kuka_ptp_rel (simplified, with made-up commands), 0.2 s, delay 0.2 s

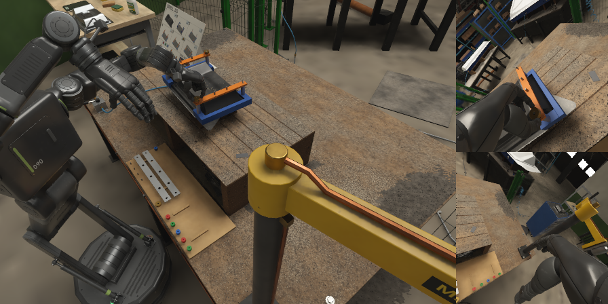R joints 130 2 -80 71 -90 101 -111, 431 71 639, 0 0 -100, 100 0 0, 96, tips 15 -12 123, 21 106 124, 4 106 125, -13 107 122, -28 104 102. L joints 66 79 -45 116 57 -104 73, 407 459 398, 0 0 -100, -67 -74 0, 13, tips 16 -27 124, 15 -67 125, 6 -44 70, -10 -42 62, -21 -40 55. Torso joints 378. Base. Camera 885 -399 1090, -27 63 -73, 94 33 -5

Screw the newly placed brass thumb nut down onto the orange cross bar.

L: GRIP(0.0)
L: SET_thumb({thumb_x -2.3, thumb_y -0.5, thumb_z 0.4})
